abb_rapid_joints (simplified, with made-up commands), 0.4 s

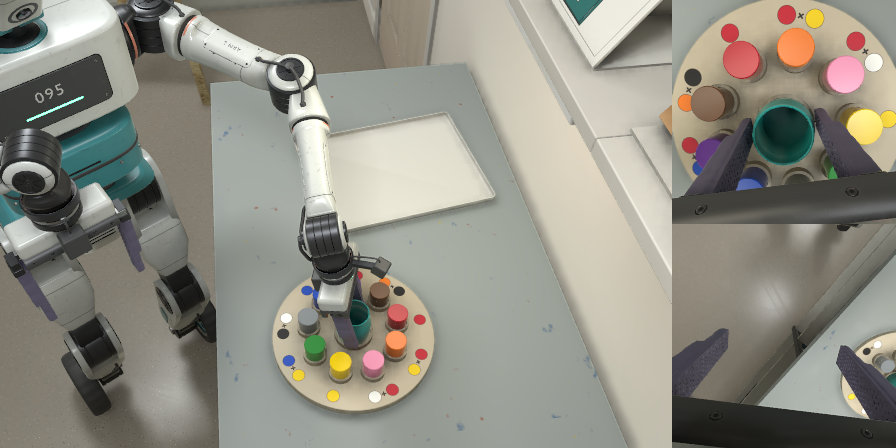R joints 116 25 -96 86 -66 97 -118, 466 -100 313, 0 0 -100, 0 100 0, 128. L joints 86 26 -102 56 -97 73 75, 639 264 56, 15 14 -98, 66 -75 0, 72. Torso joints 374. Camera 1108 -157 1123, -49 39 -78, 62 79 1
T_ROB_R: MoveAbsJ [116.5,24.8,-95.5,86.3,-66.4,97.1,-118.1], v10, fine, tool0;
T_ROB_R: g_MoveTo 128.0;
T_ROB_L: MoveAbsJ [86.4,25.7,-102.3,56.3,-97.0,73.5,74.9], v10, fine, tool0;
T_ROB_L: g_MoveTo 71.7;
Set_torso [374.4];

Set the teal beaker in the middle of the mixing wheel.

T_ROB_L: MoveAbsJ [89.5,26.7,-101.5,58.2,-96.1,76.7,75.0], v100, fine, tool0;
